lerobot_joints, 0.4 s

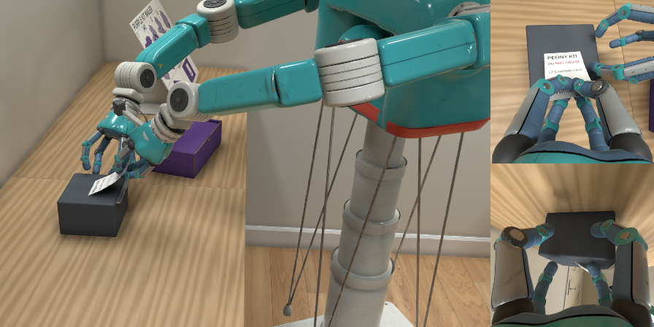R joints 75 19 -81 42 -83 35 108, 670 -37 873, 43 46 -78, -31 88 35, 62, tips 0 -37 123, 38 0 123, 0 38 123, -38 0 123. L joints 83 32 -93 70 -107 30 -3, 645 56 920, 52 -40 -75, 17 -82 55, 0, tips 0 6 123, 7 0 122, 0 -6 123, -6 0 123. Torso joints 479. Base. Camera 804 1040 1433, -35 -82 -45, -93 36 6
{"right_j1.pos": 74.7, "right_j2.pos": 18.5, "right_j3.pos": -80.7, "right_j4.pos": 41.9, "right_j5.pos": -83.0, "right_j6.pos": 34.8, "right_j7.pos": 107.7, "right_grip.pos": 49, "right_thumb_x.pos": 0.0, "right_thumb_y.pos": -37.5, "right_thumb_z.pos": 123.2, "right_index_x.pos": 37.8, "right_index_y.pos": 0.0, "right_index_z.pos": 123.2, "right_middle_x.pos": 0.0, "right_middle_y.pos": 38.3, "right_middle_z.pos": 123.2, "right_ring_x.pos": -37.5, "right_ring_y.pos": 0.0, "right_ring_z.pos": 122.8, "left_j1.pos": 82.7, "left_j2.pos": 32.0, "left_j3.pos": -93.1, "left_j4.pos": 69.8, "left_j5.pos": -106.6, "left_j6.pos": 30.3, "left_j7.pos": -2.6, "left_grip.pos": 0, "left_thumb_x.pos": 0.0, "left_thumb_y.pos": 5.7, "left_thumb_z.pos": 122.8, "left_index_x.pos": 6.6, "left_index_y.pos": 0.0, "left_index_z.pos": 122.4, "left_middle_x.pos": 0.0, "left_middle_y.pos": -6.1, "left_middle_z.pos": 122.7, "left_ring_x.pos": -6.1, "left_ring_y.pos": 0.0, "left_ring_z.pos": 123.2, "t1.pos": 479.4, "forward.pos": 0.0, "left.pos": 0.0, "turn_left.pos": 0.0}

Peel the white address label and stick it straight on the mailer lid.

{"right_j1.pos": 75.4, "right_j2.pos": 18.9, "right_j3.pos": -81.7, "right_j4.pos": 42.7, "right_j5.pos": -83.8, "right_j6.pos": 35.5, "right_j7.pos": 109.3, "right_grip.pos": 45, "right_thumb_x.pos": 0.0, "right_thumb_y.pos": -36.7, "right_thumb_z.pos": 123.1, "right_index_x.pos": 38.0, "right_index_y.pos": 0.0, "right_index_z.pos": 122.9, "right_middle_x.pos": 0.0, "right_middle_y.pos": 33.2, "right_middle_z.pos": 123.2, "right_ring_x.pos": -37.6, "right_ring_y.pos": 0.0, "right_ring_z.pos": 122.7, "left_j1.pos": 85.3, "left_j2.pos": 32.8, "left_j3.pos": -91.5, "left_j4.pos": 69.9, "left_j5.pos": -102.5, "left_j6.pos": 33.0, "left_j7.pos": -5.6, "left_grip.pos": 0, "left_thumb_x.pos": 0.0, "left_thumb_y.pos": -10.6, "left_thumb_z.pos": 112.1, "left_index_x.pos": -15.0, "left_index_y.pos": 0.0, "left_index_z.pos": 106.6, "left_middle_x.pos": 0.0, "left_middle_y.pos": 16.3, "left_middle_z.pos": 105.9, "left_ring_x.pos": 18.4, "left_ring_y.pos": 0.0, "left_ring_z.pos": 105.1, "t1.pos": 479.1, "forward.pos": 0.1, "left.pos": 0.0, "turn_left.pos": 0.0}
